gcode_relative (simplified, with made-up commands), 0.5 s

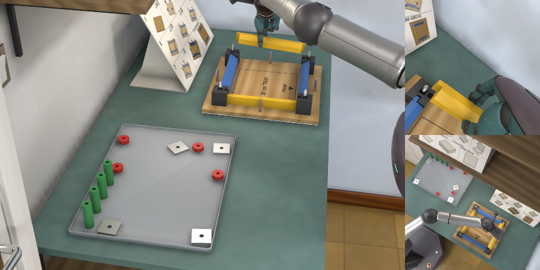R 516 -597 921, 0 1 -100, -1 -100 -1, 21, tips 15 29 124, 23 65 125, 6 65 125, -10 43 56, -22 42 51. Base. Camera 391 1155 1755, 15 -81 -57, -98 -18 0

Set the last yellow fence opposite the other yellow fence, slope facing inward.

G91 G1 X0.0 Y0.6 Z-7.9 A0.0 B0.0 C0.0 S6.6
